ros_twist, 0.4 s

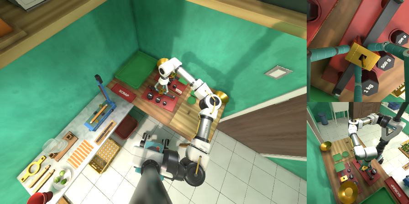R 593 57 97, -2 0 -100, -98 19 2, 41, tips 0 -24 198, 25 14 199, -24 14 199. Camera 121 11 936, 37 10 -92, 26 -96 0

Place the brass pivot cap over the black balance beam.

twist: {linear: {x: -0.001, y: 0.001, z: 0.029}, angular: {x: -0.01, y: -0.04, z: -0.02}}
gripper: {position: 0.048}
thumb: {thumb_x: 0.000, thumb_y: -0.014, thumb_z: 0.001}
index: {index_x: 0.012, index_y: 0.006, index_z: 0.001}
middle: {middle_x: -0.010, middle_y: 0.007, middle_z: -0.001}
